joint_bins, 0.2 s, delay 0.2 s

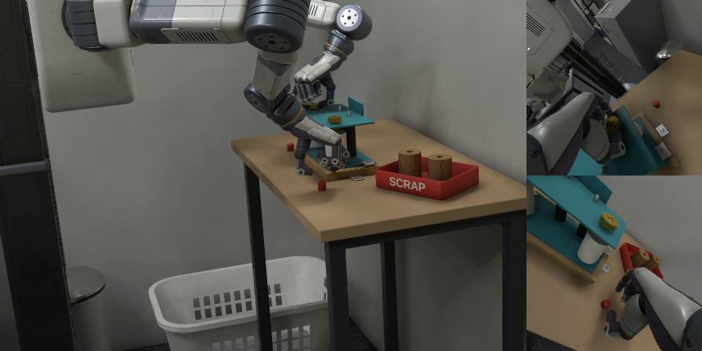R joints 92 40 -127 121 -151 65 -72, 483 -149 31, 0 0 -100, 100 -2 0, 22, tips 16 21 106, 17 73 108, 7 43 74, -10 40 66, -22 39 59. L joints 87 13 -102 56 119 -105 -139, 544 100 113, 0 -2 -100, 100 -4 0, 13, tips 18 -27 107, 18 -65 108, 6 -45 62, -10 -43 56, -22 -42 51. Torso joints 699. Base. Camera -4 -1795 540, 21 94 -28, 97 -24 -8

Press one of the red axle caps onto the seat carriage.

128 128 128 127 128 128 128 59 128 128 128 128 128 128 128 128 128 128 128 128 128 128 128 128 127 127 128 124 127 119 0 128 128 128 128 128 128 128 128 128 128 128 128 128 128 128 128 128 128 128
